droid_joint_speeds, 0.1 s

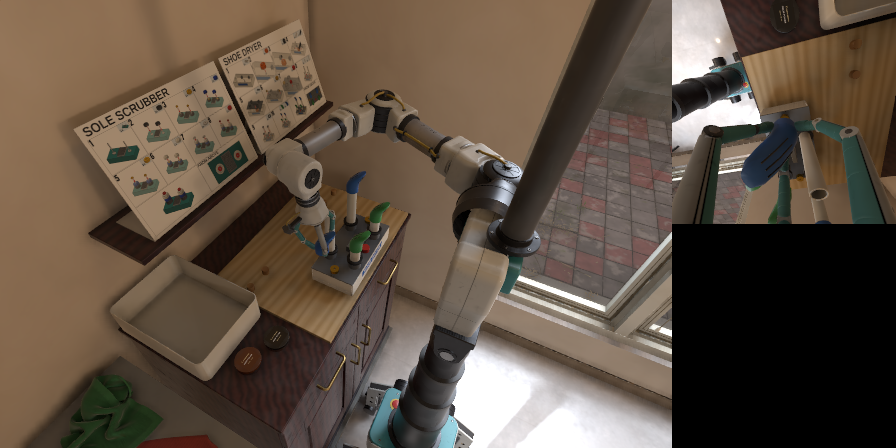R joints 96 30 -91 106 -84 101 -59, 406 -66 238, -6 -18 -98, 72 -69 8, 33, tips 0 -23 198, 20 12 199, -19 11 198. Torso joints 500. Base. Camera 44 551 1019, 33 -64 -69, -89 -46 0

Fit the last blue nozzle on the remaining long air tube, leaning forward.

[0.38, 0.44, -0.06, -0.06, 0.25, 0.12, -0.44, 0.90, 0.000, 0.000, 0.000, 0.000, 0.000, 0.000, 0.000, 0.000, 0.000, -0.005, 0.000, 0.000, 0.00]
